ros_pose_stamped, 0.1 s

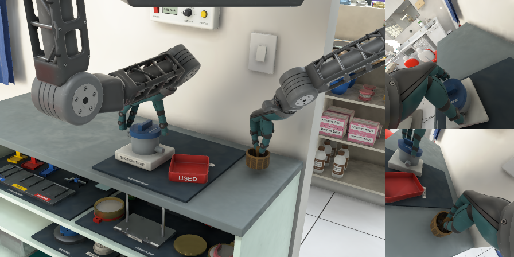R 188 -258 939, 1 0 -100, 100 9 1, 2, tips 15 35 124, 16 58 125, 6 45 63, -10 43 56. L 339 13 961, 0 0 -100, -67 -74 0, 96, tips 15 11 123, 21 -103 125, 4 -105 126, -13 -105 122. Base. Camera -750 298 1422, 86 -33 -38, -34 -94 4
right_pose: {position: {x: 0.1880, y: -0.2580, z: 0.9387}, orientation: {x: 0.675, y: 0.738, z: 0.001, w: 0.004}}
right_gripper: {position: 0.0016}
right_thumb: {thumb_x: 0.0150, thumb_y: 0.0350, thumb_z: 0.1243}
right_index: {index_x: 0.0159, index_y: 0.0583, index_z: 0.1255}
right_middle: {middle_x: 0.0063, middle_y: 0.0448, middle_z: 0.0629}
right_ring: {ring_x: -0.0102, ring_y: 0.0428, ring_z: 0.0558}
left_pose: {position: {x: 0.3393, y: 0.0131, z: 0.9610}, orientation: {x: -0.933, y: 0.359, z: -0.001, w: 0.002}}
left_gripper: {position: 0.0960}
left_thumb: {thumb_x: 0.0147, thumb_y: 0.0113, thumb_z: 0.1232}
left_index: {index_x: 0.0213, index_y: -0.1025, index_z: 0.1253}
left_middle: {middle_x: 0.0037, middle_y: -0.1048, middle_z: 0.1256}
left_ring: {ring_x: -0.0129, ring_y: -0.1046, ring_z: 0.1217}
base: {forward: 0.0000, left: 0.0000, turn_left: 0.000}

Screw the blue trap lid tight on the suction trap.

right_pose: {position: {x: 0.1880, y: -0.2579, z: 0.9387}, orientation: {x: 0.675, y: 0.738, z: 0.001, w: 0.004}}
right_gripper: {position: 0.0000}
right_thumb: {thumb_x: 0.0165, thumb_y: 0.0467, thumb_z: 0.1205}
right_index: {index_x: 0.0177, index_y: 0.0467, index_z: 0.1216}
right_middle: {middle_x: 0.0062, middle_y: 0.0449, middle_z: 0.0635}
right_ring: {ring_x: -0.0102, ring_y: 0.0420, ring_z: 0.0566}
left_pose: {position: {x: 0.3392, y: 0.0127, z: 0.9611}, orientation: {x: -0.933, y: 0.360, z: 0.000, w: 0.002}}
left_gripper: {position: 0.0888}
left_thumb: {thumb_x: 0.0147, thumb_y: 0.0003, thumb_z: 0.1242}
left_index: {index_x: 0.0213, index_y: -0.0975, index_z: 0.1253}
left_middle: {middle_x: 0.0037, middle_y: -0.0988, middle_z: 0.1256}
left_ring: {ring_x: -0.0129, ring_y: -0.0976, ring_z: 0.1217}
base: {forward: -0.0001, left: -0.0001, turn_left: 0.000}
